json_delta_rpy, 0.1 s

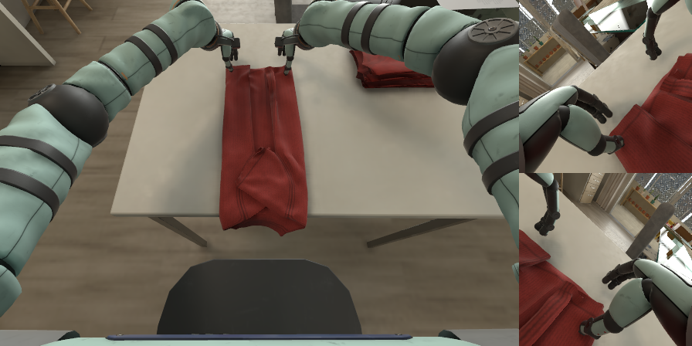R 723 -70 29, -2 17 -99, 99 13 0, 62, tips 13 2 104, 18 76 105, 3 77 106. L 719 75 29, -3 -17 -99, -99 15 0, 30, tips 12 -18 104, 18 -61 105, 4 -61 105. Base. Head 0 54. Camera 168 0 498, 41 0 -91, 0 -100 0

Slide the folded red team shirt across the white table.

{"right": {"grip": 0.69, "thumb": {"thumb_x": -0.1, "thumb_y": 6.2, "thumb_z": 0.0}, "index": {"index_x": 0.0, "index_y": -6.2, "index_z": 0.0}, "middle": {"middle_x": 0.0, "middle_y": -4.9, "middle_z": 0.0}}, "left": {"grip": 0.38}}
